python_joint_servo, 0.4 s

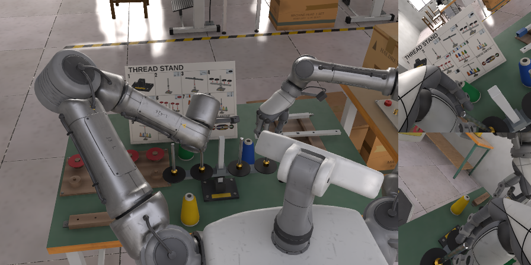R joints 95 64 -77 108 134 -65 -53, 556 -118 224, 1 0 -100, -34 94 -1, 17, tips 16 34 134, 26 67 135, 7 67 135, -11 43 71. L joints 128 57 -120 138 64 -59 116, 551 97 224, 0 0 -100, -100 -5 0, 17, tips 16 -34 134, 26 -68 135, 7 -67 135, -11 -43 71. Torso joints 560. Base. Camera -358 210 1028, 76 -9 -64, -12 -99 -1
right.servo_j([1.656, 1.113, -1.341, 1.878, 2.345, -1.135, -0.932])
right.gripper.move(0.017)
right.move_thumb(0.016, 0.034, 0.134)
right.move_index(0.026, 0.067, 0.135)
right.move_middle(0.007, 0.067, 0.135)
right.move_ring(-0.011, 0.043, 0.071)
left.servo_j([2.234, 1.000, -2.100, 2.407, 1.109, -1.022, 2.022])
left.gripper.move(0.017)
left.move_thumb(0.016, -0.034, 0.134)
left.move_index(0.026, -0.068, 0.135)
left.move_middle(0.007, -0.067, 0.135)
left.move_ring(-0.011, -0.043, 0.071)
torso.move(0.560)
base.move(0.000, 0.000, 0.000)

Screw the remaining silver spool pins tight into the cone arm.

right.servo_j([1.649, 0.851, -1.266, 1.584, 2.432, -1.733, -1.649])
right.move_middle(0.007, 0.068, 0.135)
right.move_ring(-0.011, 0.044, 0.070)
left.servo_j([2.316, 0.709, -2.037, 2.207, 1.697, -1.359, 2.634])
left.gripper.move(0.018)
left.move_index(0.026, -0.067, 0.135)
left.move_ring(-0.011, -0.044, 0.071)
